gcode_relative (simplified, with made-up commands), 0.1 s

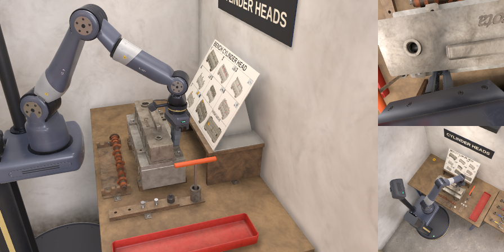R 504 -193 125, -9 0 -100, -15 99 1, 11. Base. Camera 261 -1239 793, 24 84 -49, 96 -28 -1

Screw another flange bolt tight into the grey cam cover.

G91 G1 X0.0 Y0.0 Z0.0 A0.0 B0.0 C-0.2 S26.4
